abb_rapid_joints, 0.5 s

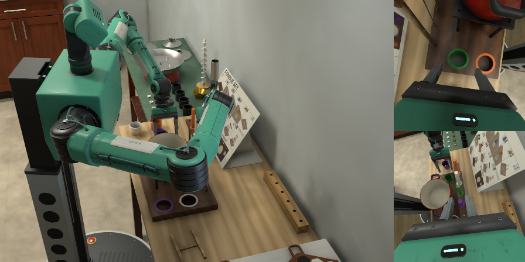R joints 99 29 -95 109 -60 52 143, 470 64 343, -21 61 -77, 95 31 -1, 28. L joints 75 93 -118 139 69 -37 -27, 296 305 103, 14 -44 -89, -95 -31 1, 80. Torso joints 693. Base. Camera 477 -1348 1309, -2 81 -58, 100 4 2
T_ROB_R: MoveAbsJ [98.6,28.6,-95.3,109.4,-60.5,52.2,143.4], vmax, fine, tool0;
T_ROB_R: g_MoveTo 28.3;
T_ROB_L: MoveAbsJ [74.9,93.5,-117.6,139.5,69.4,-37.4,-26.9], vmax, fine, tool0;
T_ROB_L: g_MoveTo 80.1;
Set_torso [692.9];
Set_base [0.0,0.0,0.0];

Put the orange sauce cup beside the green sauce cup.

T_ROB_R: MoveAbsJ [98.5,28.6,-95.3,109.2,-60.5,52.2,143.3], vmax, fine, tool0;
T_ROB_L: MoveAbsJ [74.3,110.8,-117.3,130.9,95.5,-40.3,-69.0], vmax, fine, tool0;
Set_base [0.2,0.0,0.0];
